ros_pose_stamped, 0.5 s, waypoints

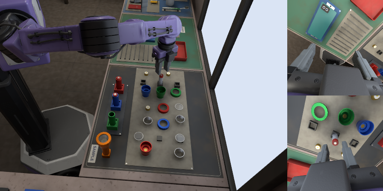R 568 -255 98, 0 0 -100, -98 -21 0, 34. L 581 82 230, 0 0 -100, 0 -100 0, 94. Base. Camera 224 -873 722, 26 60 -75, 94 -35 4
right_pose: {position: {x: 0.5682, y: -0.2550, z: 0.0976}, orientation: {x: -0.778, y: 0.628, z: 0.001, w: 0.000}}
right_gripper: {position: 0.0341}
left_pose: {position: {x: 0.5808, y: 0.0816, z: 0.2305}, orientation: {x: -1.000, y: 0.000, z: 0.000, w: 0.000}}
left_gripper: {position: 0.0940}
base: {forward: 0.0000, left: 0.0000, turn_left: 0.000}

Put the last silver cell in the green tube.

right_pose: {position: {x: 0.5682, y: -0.2548, z: 0.0703}, orientation: {x: -0.775, y: 0.632, z: -0.003, w: 0.003}}
left_pose: {position: {x: 0.5811, y: 0.0827, z: 0.2300}, orientation: {x: -1.000, y: 0.000, z: -0.002, w: 0.001}}
base: {forward: 0.0003, left: 0.0000, turn_left: 0.001}
